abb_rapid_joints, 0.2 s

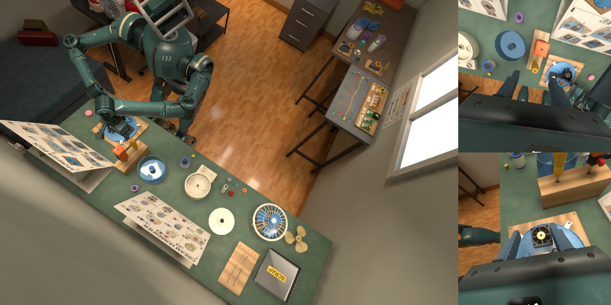R joints 66 46 -83 110 -83 43 -36, 416 -24 102, 3 75 -67, 100 -4 1, 60. L joints 110 21 -88 64 -77 106 46, 545 132 338, 0 0 -100, 1 -100 0, 60. Torso joints 383. Base. Camera 772 634 1273, -42 -6 -91, -51 84 18
T_ROB_R: MoveAbsJ [66.2,46.3,-83.1,110.4,-83.0,43.2,-36.2], vmax, fine, tool0;
T_ROB_R: g_MoveTo 59.7;
T_ROB_L: MoveAbsJ [109.9,21.1,-88.3,63.9,-76.6,106.0,45.5], vmax, fine, tool0;
T_ROB_L: g_MoveTo 59.8;
Set_torso [382.5];
Set_base [0.0,0.0,0.0];

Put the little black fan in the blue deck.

T_ROB_R: MoveAbsJ [69.7,50.8,-81.4,117.9,-84.0,44.6,-27.9], vmax, fine, tool0;
T_ROB_R: g_MoveTo 60.9;
Set_base [0.1,0.1,0.0];
